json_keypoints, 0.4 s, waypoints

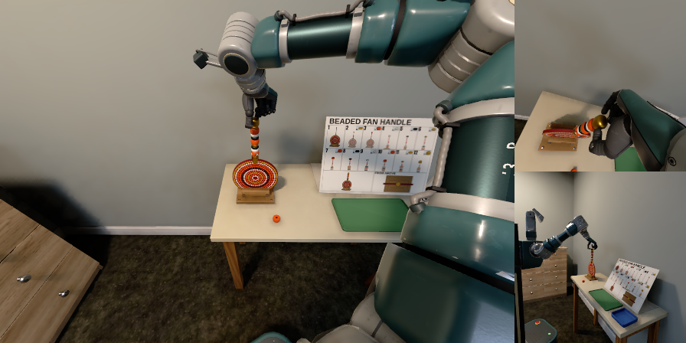R 558 -231 315, 1 1 -100, 70 -71 0, 18, tips 17 24 106, 17 70 107, 6 44 74, -10 41 65, -22 39 59. Base. Head -25 42. Camera 128 -39 554, 67 -31 -67, -42 -91 0
{"arm": {"points": [557.4, -232.6, 435.3, 544.7, -217.6, 315.4, 571.3, -244.6, 315.2], "thumb": [17.0, 23.9, 106.3], "index": [16.9, 69.8, 107.3], "middle": [6.3, 43.7, 73.9], "ring": [-9.6, 40.5, 65.1], "little": [-21.6, 39.4, 59.3]}, "base": [0.0, 0.0, 0.000], "head": [-0.437, 0.732]}

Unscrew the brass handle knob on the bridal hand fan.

{"arm": {"points": [557.6, -229.2, 434.2, 556.7, -209.8, 314.3, 558.2, -247.6, 314.1], "thumb": [16.9, 23.9, 106.3], "index": [16.7, 69.6, 107.2], "middle": [6.3, 43.3, 73.7], "ring": [-9.6, 40.6, 66.1], "little": [-21.5, 39.5, 59.5]}, "head": [-0.435, 0.733]}
